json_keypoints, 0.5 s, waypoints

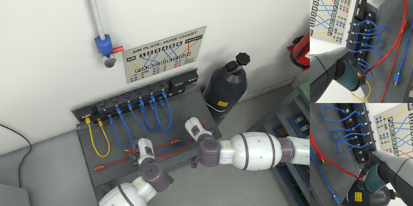R 617 -213 913, 22 -56 -80, 95 29 5, 0, tips 17 45 153, 25 73 155, 9 56 78. L 616 125 913, 31 51 -80, -89 46 -5, 0, tips 21 -46 152, 24 -75 154, 9 -56 79. Base. Camera 347 153 2059, 36 -17 -92, -37 -93 2
{"right": {"points": [591.1, -146.4, 1009.3, 607.5, -216.1, 912.5, 626.6, -210.2, 913.5], "thumb": [17.4, 45.0, 152.5], "index": [25.0, 73.3, 154.9], "middle": [8.8, 56.0, 78.4]}, "left": {"points": [579.6, 63.5, 1009.6, 607.5, 129.1, 912.5, 625.3, 120.0, 913.6], "thumb": [20.6, -45.5, 152.1], "index": [23.9, -74.5, 154.4], "middle": [8.7, -55.6, 79.1]}, "base": [0.0, 0.0, 0.000]}

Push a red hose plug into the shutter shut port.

{"right": {"points": [592.5, -212.2, 1044.0, 624.2, -276.1, 947.0, 641.5, -266.0, 948.0], "thumb": [26.8, 80.9, 136.5], "index": [30.6, 37.5, 137.1], "middle": [8.8, 56.1, 78.3]}, "left": {"points": [586.2, -16.5, 1039.6, 636.1, 32.8, 941.8, 649.3, 17.4, 942.8], "thumb": [26.2, -78.5, 136.9], "index": [30.9, -40.1, 138.3], "middle": [8.7, -54.8, 79.6]}}
